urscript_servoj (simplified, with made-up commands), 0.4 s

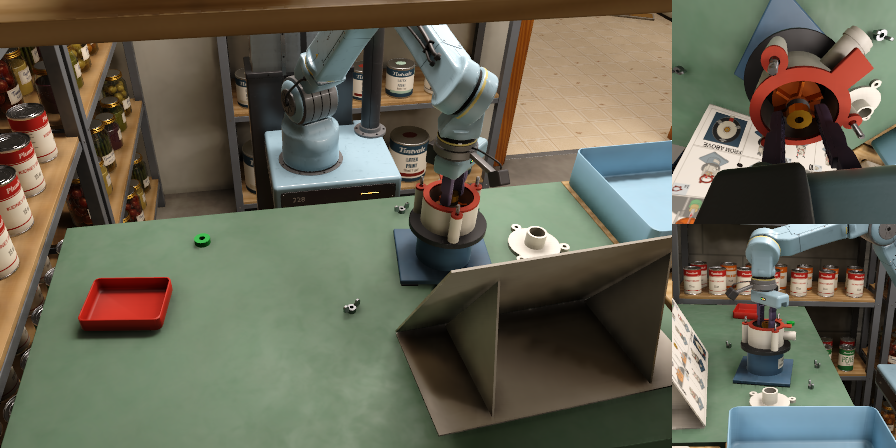R joints -24 33 -12 75 -18 86 126, 609 160 147, 0 -1 -100, -65 76 0, 31. Torso joints 423. Base. Camera 1390 -173 721, -78 14 -61, 17 98 1
servoj([-0.4106, 0.5811, -0.2097, 1.3165, -0.3189, 1.4969, 2.1939])
rq_move(145)
set_torso([0.423])
set_base([0.000, 0.000, 0.0000])

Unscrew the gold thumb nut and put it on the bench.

servoj([-0.4539, 0.5717, -0.2711, 1.3417, -0.2826, 1.4789, 2.4158])
rq_move(254)
set_base([0.000, 0.000, -0.0004])
